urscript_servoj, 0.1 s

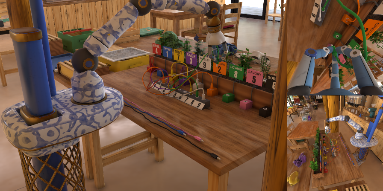R joints 9 46 -18 60 20 64 -27, 677 -173 1061, 24 1 -97, 97 0 24, 6, tips 0 -14 144, 8 4 145, -9 5 145. Torso joints 577. Base. Camera -471 -1219 1505, 52 77 -38, 82 -57 -4
servoj([0.1510, 0.7963, -0.3102, 1.0455, 0.3476, 1.1212, -0.4729])
rq_move(244)
set_thumb([0.000, -0.014, 0.144])
set_index([0.008, 0.004, 0.145])
set_middle([-0.009, 0.005, 0.145])
set_torso([0.577])
set_base([0.000, 0.000, 0.0000])

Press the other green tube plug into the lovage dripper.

servoj([0.1513, 0.7941, -0.3102, 1.0478, 0.3476, 1.1214, -0.4734])
rq_move(189)
set_thumb([0.000, 0.014, 0.124])
set_index([-0.028, -0.016, 0.108])
set_middle([0.027, -0.016, 0.108])
set_base([0.027, -0.007, -0.0017])
